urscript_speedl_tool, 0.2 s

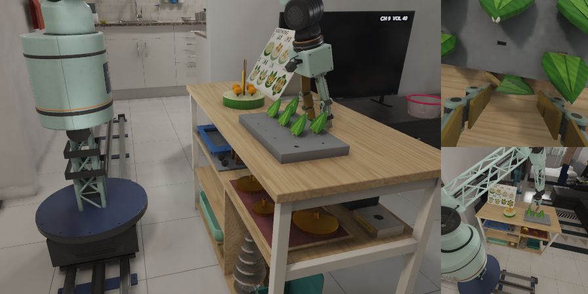R 323 350 1047, 25 96 7, -30 0 95, 86. Camera 1119, 0 40 92, 100 0 0

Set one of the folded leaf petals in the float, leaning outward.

speedl(in_tool([0.000, 0.000, 0.000, 0.00, 0.00, 0.00]), a=5)
rq_move(146)
